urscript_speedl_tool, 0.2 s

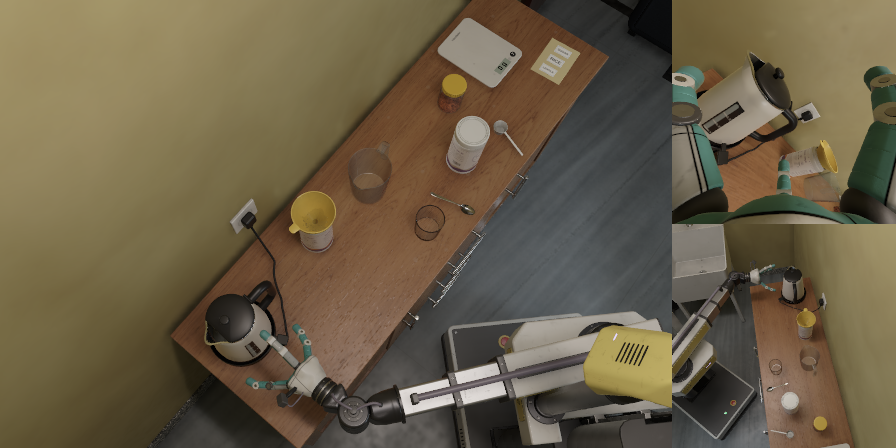R -177 1469 228, -78 13 61, 52 -41 75, 142, tips 0 -94 139, 81 47 139, -81 47 139. Camera 1721, -2 94 34, 100 2 0

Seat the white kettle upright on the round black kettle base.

halt
